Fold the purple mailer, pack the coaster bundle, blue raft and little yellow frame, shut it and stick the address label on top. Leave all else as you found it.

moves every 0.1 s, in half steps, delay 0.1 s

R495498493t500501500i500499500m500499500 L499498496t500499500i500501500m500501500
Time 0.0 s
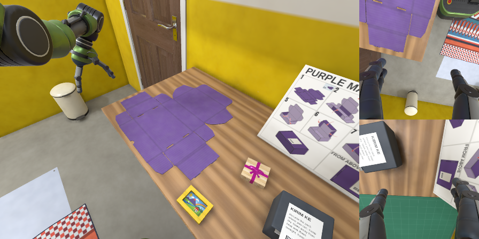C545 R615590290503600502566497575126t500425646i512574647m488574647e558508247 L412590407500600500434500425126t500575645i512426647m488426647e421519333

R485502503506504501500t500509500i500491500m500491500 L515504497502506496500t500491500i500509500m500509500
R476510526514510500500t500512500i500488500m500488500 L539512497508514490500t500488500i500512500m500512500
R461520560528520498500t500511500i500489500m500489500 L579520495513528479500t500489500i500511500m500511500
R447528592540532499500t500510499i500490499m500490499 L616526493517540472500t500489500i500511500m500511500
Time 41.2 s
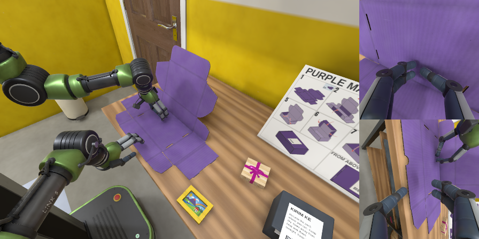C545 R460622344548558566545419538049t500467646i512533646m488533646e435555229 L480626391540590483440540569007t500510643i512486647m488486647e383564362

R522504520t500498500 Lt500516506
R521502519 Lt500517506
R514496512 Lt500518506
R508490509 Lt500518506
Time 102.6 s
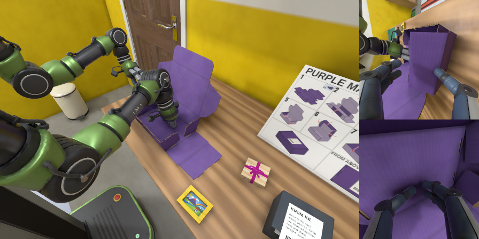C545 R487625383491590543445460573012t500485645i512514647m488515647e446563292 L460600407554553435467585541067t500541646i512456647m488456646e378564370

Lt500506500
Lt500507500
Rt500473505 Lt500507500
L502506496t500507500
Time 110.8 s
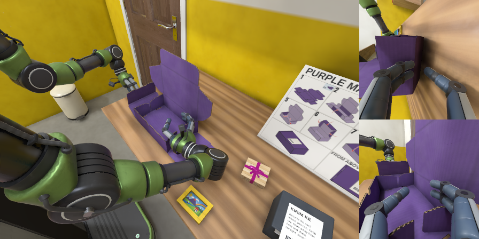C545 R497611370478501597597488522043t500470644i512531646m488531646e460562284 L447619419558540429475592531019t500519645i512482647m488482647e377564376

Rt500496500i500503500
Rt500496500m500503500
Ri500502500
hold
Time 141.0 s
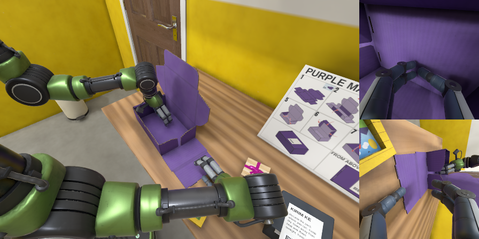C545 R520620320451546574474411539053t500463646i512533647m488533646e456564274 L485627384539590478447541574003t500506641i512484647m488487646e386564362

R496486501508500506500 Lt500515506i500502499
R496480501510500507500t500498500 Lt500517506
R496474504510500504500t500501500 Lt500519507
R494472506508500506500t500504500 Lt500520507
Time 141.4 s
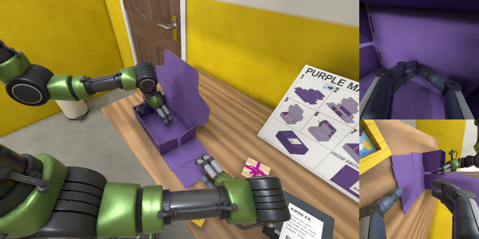C545 R519618320450542576477409535058t500458646i512533647m488533646e456564274 L485627384539590478447541574005t500507642i512485647m488486647e386564362

R493474510507500504500t500506500 Lt500522507
R490476512t500507500 Lt500523507
R491484511t500508500 Lt500523507
R493492510503500503500t500508500 Lt500524506
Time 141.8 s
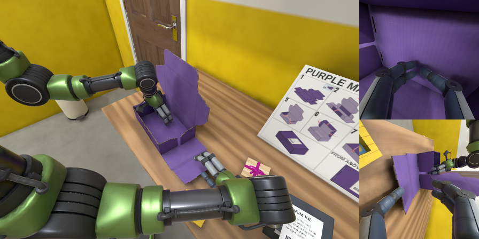C545 R519613321449539577479408533055t500461646i512533647m488533646e456564274 L485626384539590478447541574008t500511644i512485647m488486647e386564362

Rt500507500 Lt500524506
Rt500506500 Lt500524506
R494502506 Lt500525506
hold
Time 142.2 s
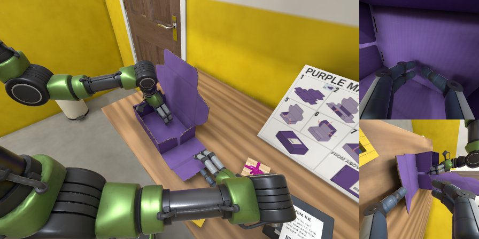C545 R519613321449538577480408532049t500467646i512533647m488533646e456564274 L485626384539590478447541574010t500512644i512485647m488486647e387564362

Lt500526506
R493498513499500499500
R488492525492500494500 L493524501t500527505
R481486538482500487500t500501500 L493526501t500527505
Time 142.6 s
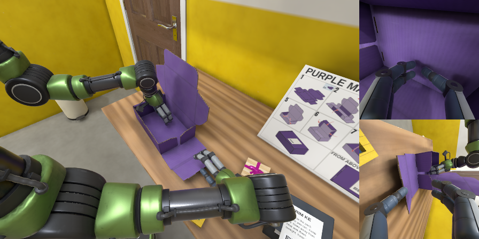C545 R519612322450539577479408533048t500468646i512533647m488533646e456564274 L485626384539590478447541574010t500513645i512485647m488486647e387564362

R473482545472500482500t500500499 Lt500527505
R471482547465498478500t500499500 Lt500527505
R469486549464498476500
R469490549462500475500t500496501 Lt500528505
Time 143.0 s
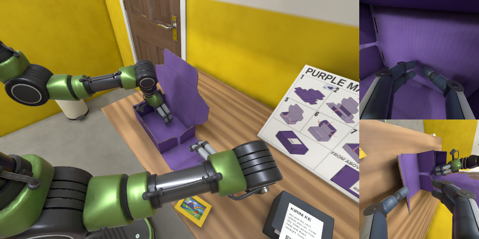C545 R516609327454556569470417547046t500470644i512533647m488533646e451565275 L485626384539590479447541574011t500514645i512485647m488486647e387564362

R468494550462500475500
R466496552462500475500t500494502 Lt500529505
R466500552462500475500t500492502
R466504551468500478500t500491503
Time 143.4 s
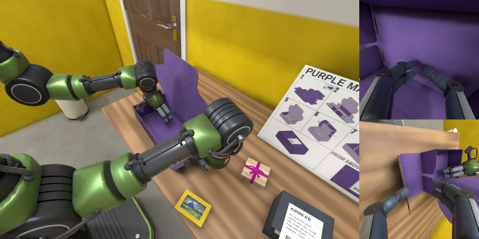C545 R512607333464576554459435564045t500471644i512533647m488533646e446565276 L485625384539590479447541574012t500514645i512485647m488486647e387564362

R468508550474500481500t500490503
R469512549481498485500t500489503 Lt500530506
R469516549485498490500t500489503
R475516540t500487503
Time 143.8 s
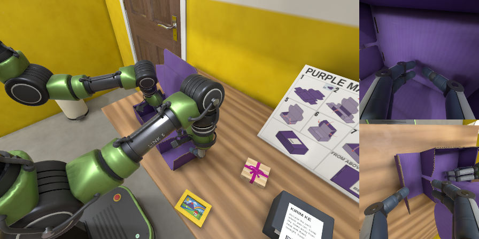C545 R507606340473587541452451573045t500471644i512533647m488533646e445565278 L485625384539589479447541574011t500514645i512485647m488486647e387564362

R484516526494500497500t500486503 Lt500530505
Rt500485502
Rt500484502 Lt500531505
Rt500483502
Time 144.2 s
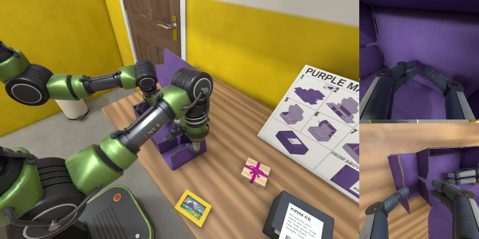C545 R505607344476590537451456575045t500471645i512533647m488533646e445565279 L485625384539589478447541574011t500514645i512485647m488486647e387564362

hold
Rt500482501 Lt500531505
Rt500481501 Lt500532505
R500508503504500502500t500476500i500505500m500505500
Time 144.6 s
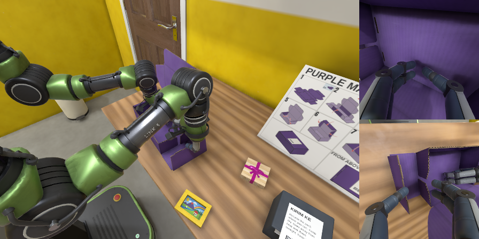C545 R505606344476590537451456575047t500469646i512533647m488533646e445565279 L485625384539589478447541574011t500514645i512485647m488486647e387564362

R497490506508500506500t500468498i500511500m500511500
R501476499517500512500t500467497
R519474474532498522500t500470497
R537486446547498532500 Lt500533505
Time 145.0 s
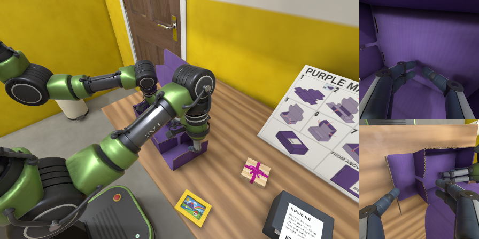C545 R505603344473587541453451573080t500445644i512542647m488542646e445565279 L485625384539589478447541574011t500514645i512485647m488486647e387564362

R553500419558500538500t500494499
R560518407563500540500t500503501
R562538405561502538500t500517503
R554558418557502534500t500520503
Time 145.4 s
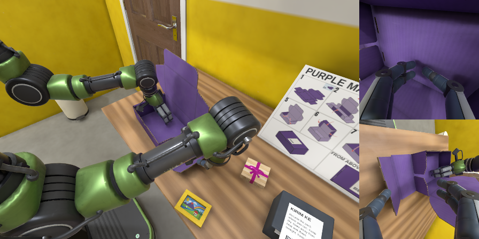C545 R512603332456563564466422553091t500435643i512544647m488543646e447565276 L485625384539589478447541574012t500514645i512485647m488486647e387564362

R535576444549502531500t500517502
R513578476539500524500
R491566508526500516500
R477546531515500510500 Lt500533505
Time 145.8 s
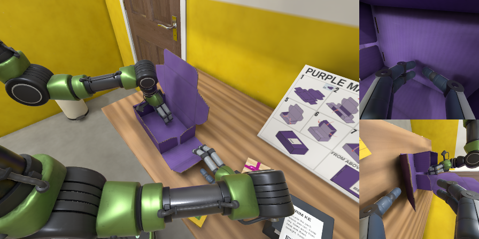C545 R518613324448534578481406529073t500454646i512544647m488543646e456564275 L485625384539590478447541574012t500515645i512485647m488486647e387564362

R469528543
R471516542
R479510531
hold
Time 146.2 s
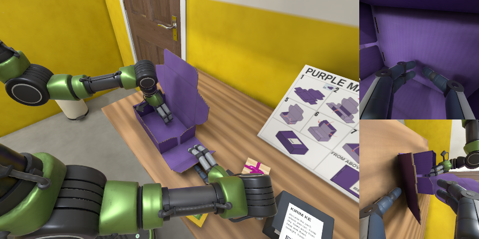C545 R514618329447529580484404524072t500454646i512544647m488543646e456564275 L485625384539589478447541574012t500515645i512485647m488486647e387564362

hold
R499502501
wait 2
Lt500534504
hold
R498502504t500500499
hold
Lt500533505
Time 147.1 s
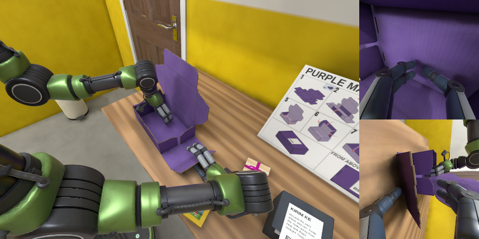C545 R513618331447529580484404525071t500455645i512544647m488543646e456564275 L485625384539589478447541574013t500515645i512485647m488486647e387564362

hold
Lt500532505
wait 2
R494502508
R490504518t500499501 Lt500531505
R484504526
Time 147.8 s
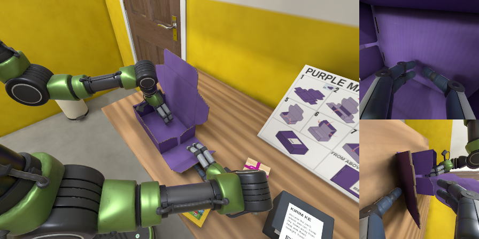C545 R513618331447529580484404525071t500455645i512544647m488543646e456564275 L485625384539589478447541574013t500515645i512485647m488486647e387564362

R481506529
R479506531
R481506529 Lt500530505
R484506526
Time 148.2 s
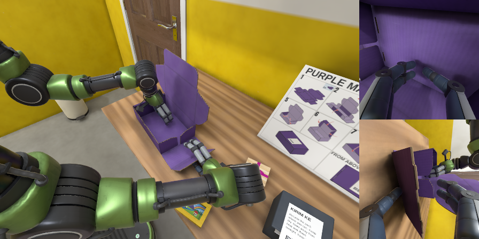C545 R511618335447530580484405525071t500456646i512544647m488543646e454564276 L485625384539589478447541574013t500515645i512485647m488486647e387564362

hold
R490504512t500498500
R493500507t500497500 Lt500529505
R494498506
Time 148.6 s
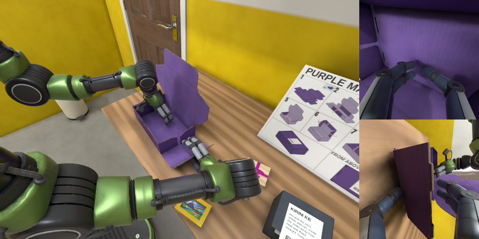C545 R510618337447531579483405526070t500456646i512544647m488543646e453564276 L485625384539589478447541574013t500515645i512485647m488486647e387564362

R496496504
R496492504 Lt500529506
R496488504
R494480506 Lt500528506
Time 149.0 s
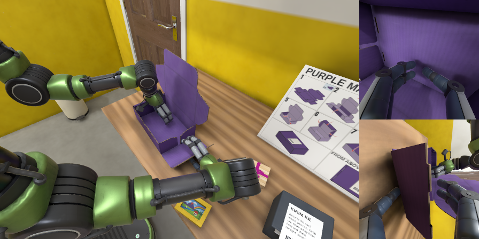C545 R509617338447530580484405525074t500452646i512544647m488543646e452565276 L485625384539590478447541574012t500515645i512485647m488486647e387564362

R494474508t500502500
R493470510t500503500
R491470511t500504500
R490470512t500505500
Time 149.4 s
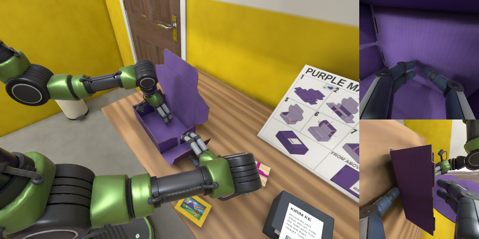C545 R509613339447530580484404525075t500451646i512544647m488543646e451565276 L485626384539590478447541574011t500514645i512485647m488486647e387564362

R491472514
R491478511t500505500 Lt500530506
Rt500505500
Rt500505500
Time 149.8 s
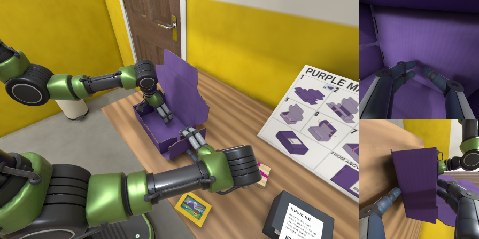C545 R507609341447529580484404525073t500453646i512544647m488543646e450565276 L485625384539590478447541574011t500514645i512485647m488486647e387564362

Lt500530505
hold
Rt500504499
R496498504503500500500 Lt500530505
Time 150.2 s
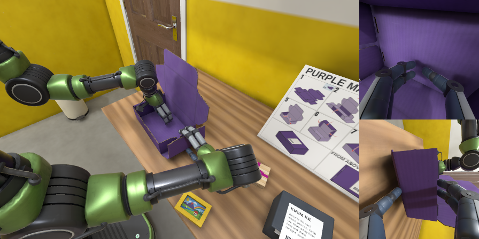C545 R507608341447529580484404525071t500455646i512544647m488543646e450565276 L485625384539590478447541574012t500514645i512485647m488486647e387564362

R486492508507500504500
R473486512510500507500t500503500 Lt500531505
R460482516510500507500
R451480519506500503500t500502501
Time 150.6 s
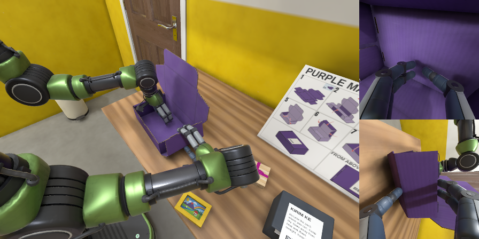C545 R505607342447525581486403521070t500457645i512544647m488544646e449565276 L485625384539590478447541574012t500514645i512485647m488486647e387564362

R446482524499500499500t500501501
R448486524493500496500
R463494519
Ri500498500
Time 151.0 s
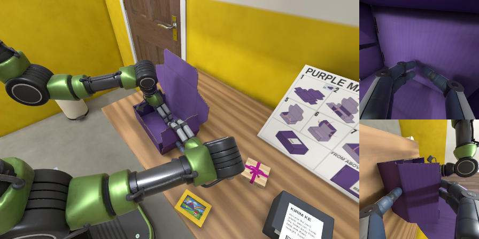C545 R498604345447527581485404522072t500455646i512545647m488544646e442566274 L485625384539590478447541574012t500514645i512485647m488486647e387564362

Rt500502500
Rt500501500
Ri500497500 Lt500532505
Rt500504500i500499500m500497500
R489508505496500498500t500511500m500489500
R480514508490500496500t500512500m500488500
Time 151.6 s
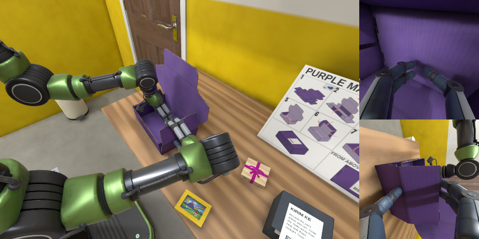C545 R496603346447528580485404523072t500455645i512545647m488544646e441566274 L485625384539590478447541574012t500514645i512485647m488486647e387564362

R474516511485500490500t500512500m500501500
R476514512479500487500t500512500m500503500
R481512512476500484500t500512500
R487512512475500485500t500512500
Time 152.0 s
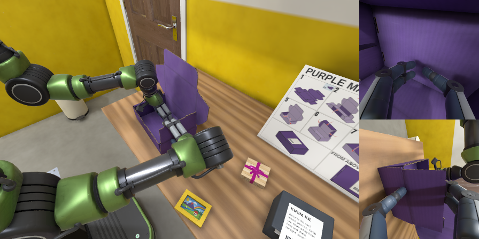C545 R494605347449536578480407530060t500466646i512545646m488541647e438566273 L485625384539590478447541574012t500514645i512485647m488486647e387564362

R488512511474500484500t500513499i500499500
R491512508472500482500t500509497i500490500m500491500
R491514508469500479500t500520492i500479499m500479498 Lt500533505
R491516508469498479500t500529486i500467496m500468495
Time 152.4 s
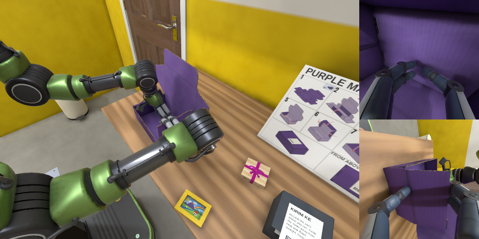C545 R492606348453551572472414543057t500473646i512550646m488546646e437566272 L485625384539590479447541574012t500515645i512485647m488486647e387564362

R491518508469498479500i500468496
R491512511474500481500t500521491m500481496
R491512511475500482500t500515496i500488498m500489498
R491514511478500485500t500513497m500493499
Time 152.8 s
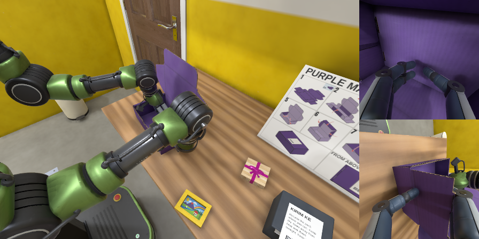C545 R492608348459568561463426557013t500491638i512523643m488519642e437566272 L485625384539590479447541574014t500516645i512485647m488486647e387564362

R491518511480500488500 Lt500530504
R491518514486500491500t500514495i500491499m500493499
R491514514492500494500
Rt500508498i500496500m500497500 Lt500527505
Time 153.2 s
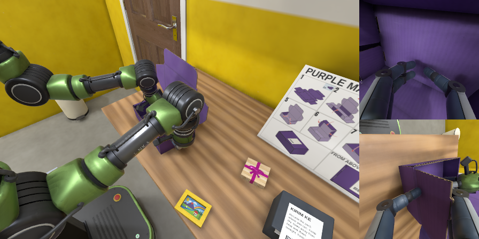C545 R492609348465577553458437565001t500497638i512517642m488514642e438566273 L485625384539590479447540575016t500518645i512485647m488486647e387564362

Rm500496500
Rt500504500i500500501m500498500 Lt500524505
Rt500500502i500503502m500502502 Lt500523505
Rt500497503i500506502m500505501 Lt500522505
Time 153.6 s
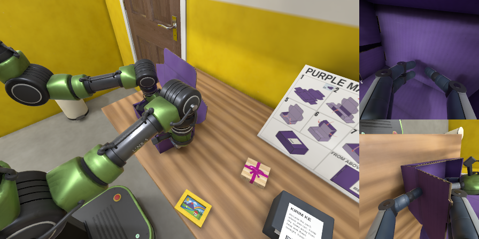C545 R492609348466579551457438566000t500498639i512515643m488514643e438566273 L485625384539590480447540575017t500519646i512485647m488486647e387564362

Rt500494504i500507502m500506502
Rt500494504i500506502m500506502 L492534494496500501500t500521505
Rt500495503i500505502m500505502
Ri500502500m500504501 Lt500521505
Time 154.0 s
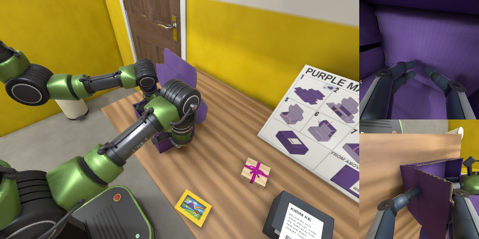C545 R491609349466579551457438566010t500494642i512523645m488519645e438566273 L485625385539590480447540575015t500518646i512485647m488486647e387564362

L493532493
R499502501t500498501m500501500 Lt500521505
R502480493504502502500t500499500i500500501m500499500 Lt500520505
R508456482507504504500i500501501m500499500
R522438465513504507500t500499500i500503501m500501500
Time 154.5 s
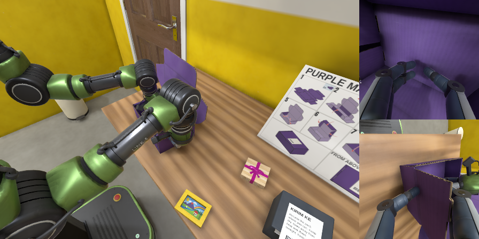C545 R491609349466578552457438566015t500492643i512525645m488523646e438566273 L485625385539590480446540575014t500517646i512485647m488486647e387564362

R537434449515502510500t500498500i500504500m500503500
R551444432521500513500t500497500 Lt500521505
R561460422528500518500t500497500i500500499m500501500
R569486418533500521500i500497500m500498500 Lt500520505
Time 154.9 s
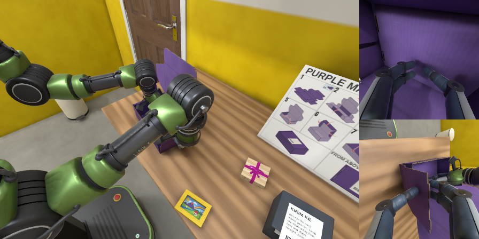C545 R496598342463572558461431561019t500490643i512528646m488524646e438566273 L485625385539590480447540574014t500516646i512485647m488486647e387564362

R571514424536500524500i500494500
R564544439536500524500
R551558460531500521500t500498500i500497500
R530548480520500512500t500491501m500501500
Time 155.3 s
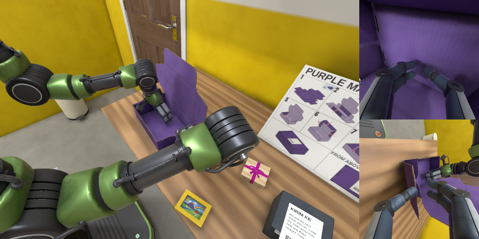C545 R507598330455554571471416546018t500488643i512524646m488522646e443566274 L485625385539590480446540574014t500516646i512485647m488486647e387564362

Rt500489502
Ri500501500 Lt500519505
Rt500494502m500501501
hold
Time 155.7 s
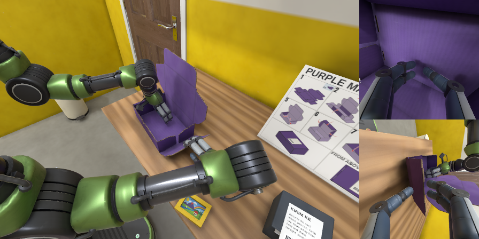C545 R511603328452545575476411538028t500478644i512523646m488523646e447565274 L485625385539590480446540575014t500516646i512485647m488486647e387564362

R500504500500500500500
hold
R501510499503500503500t500505500i500496501m500495500
R503530497510500507500
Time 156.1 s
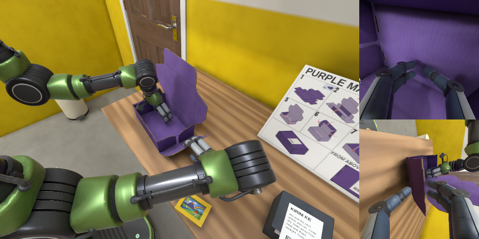C545 R511603328452545575476411538031t500476646i512524646m488524647e447565274 L485625385539590480446540575014t500516646i512485647m488486647e387564362

R500548500515500510500i500496500m500495500
R487554515514500509500i500499499m500498499
R472548532t500507498i500494498m500494498 Lt500518505
R459532547t500501500i500499500m500499500
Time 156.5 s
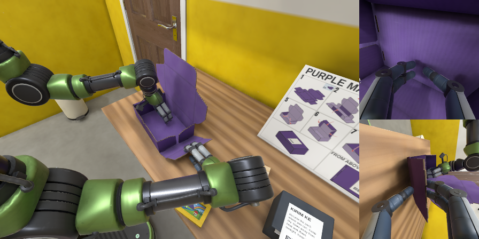C545 R510609329450538578480407532022t500480645i512520646m488519646e448565274 L485625385539590480446540575014t500516646i512485647m488486647e387564362

R450514555t500503499i500498500m500498500 Lt500518504
R446498557t500497501i500500501m500502501
R445488555499500499500
R446484554493500496500
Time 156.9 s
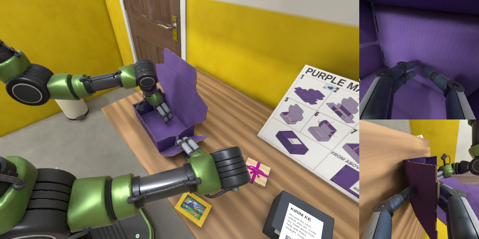C545 R502612338450537578480407532018t500483645i512518646m488517646e443566274 L485625385539590480446540575013t500516645i512485647m488486647e387564362

R449484551485500490500 Lt500518505
R452490545475500485500
R459498539469500479500
R468502530467500479500
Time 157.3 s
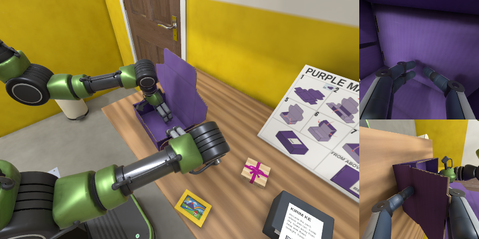C545 R494609346452548574475412540021t500481646i512518647m488518647e438566273 L485625385539590480446540575013t500516645i512485647m488486647e387564362

R478504523469500479500
R487504515479500487500
R494504508
hold
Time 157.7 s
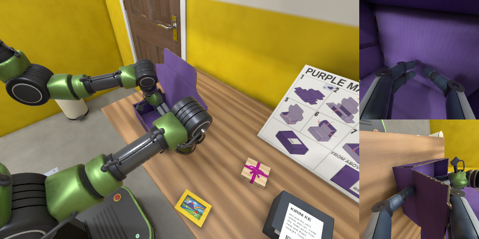C545 R491609349458563565466423554021t500481646i512518647m488518647e436566272 L485625385539590480446540575013t500516645i512485647m488486647e387564362

Ri500499500
R500504500500500500500 Lt500517505
hold
hold
R509484486497500497500
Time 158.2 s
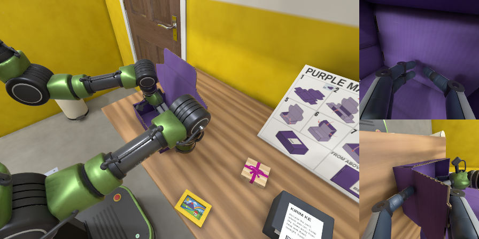C545 R491609349459565564466424555020t500481646i512518647m488518647e436566272 L485625385539590480446540575013t500516645i512485647m488486647e387564362

R518464472492500494500
R531446457
R541440447
R551444435506500503500
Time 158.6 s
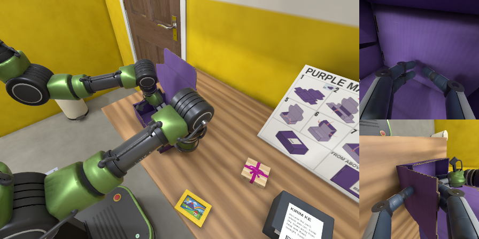C545 R494604345460568562464426557021t500480646i512518647m488518647e436566272 L485625385539590480446540575013t500516645i512485647m488486647e387564362

R561454422514500509500t500501500
R570474411522500515500
R576496406529500519500
R576526409536500524500
